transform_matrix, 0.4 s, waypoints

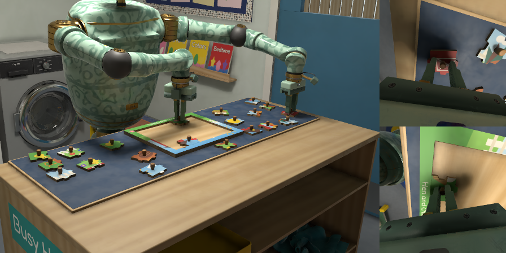R 380 53 41, 1 0 -100, 93 38 1, 12. L 577 491 33, 0 0 -100, 0 -100 0, 29. Base. Camera 1514 -1016 560, -67 66 -34, 70 72 3
right matrix: -0.377 0.926 0.008 0.380 0.926 0.377 -0.004 0.053 -0.007 0.006 -1.000 0.041; gripper: 0.012
left matrix: 1.000 0.001 0.002 0.577 0.001 -1.000 0.001 0.491 0.002 -0.001 -1.000 0.033; gripper: 0.029
base: 0.000 0.000 0.000

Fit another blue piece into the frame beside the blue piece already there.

right matrix: -0.378 0.926 0.009 0.380 0.926 0.378 -0.003 0.053 -0.007 0.007 -1.000 0.037; gripper: 0.000
left matrix: 1.000 0.002 0.000 0.577 0.002 -1.000 0.001 0.491 0.000 -0.001 -1.000 0.031; gripper: 0.000
